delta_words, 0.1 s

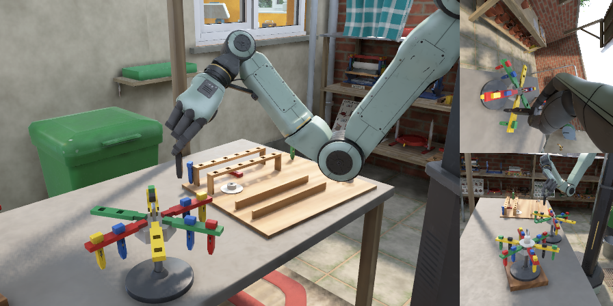R -118 303 881, -55 83 7, -19 -4 -98, 7, tips 19 38 148, 21 73 150, 9 54 76, -13 51 68. Base. Camera 582, -1 34 94, 100 2 0

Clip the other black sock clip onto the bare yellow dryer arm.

R left 8 up 1 near 52 ccw 6 close 7t502520494i503480493m500500500r500500500 B500500500
